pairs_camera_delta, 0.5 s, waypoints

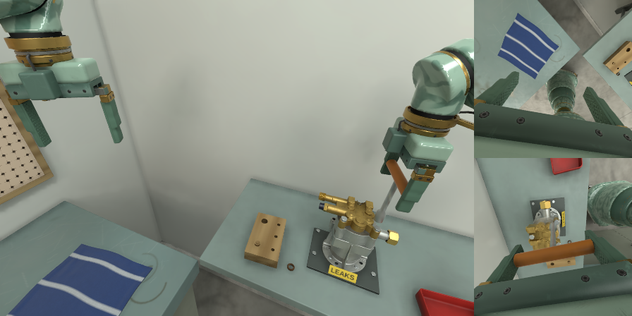R 310 53 435, 0 84 54, -28 52 -81, 104. L -269 -37 380, 0 84 54, 99 -6 9, 110. Base. Camera 1413, 0 -84 -54

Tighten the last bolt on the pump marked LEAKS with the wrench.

R: position x=-1 y=-37 z=+60 rotation rx=-0.1 ry=-28.1 rz=-18.0 grip=-10 | L: position x=+0 y=+0 z=+1
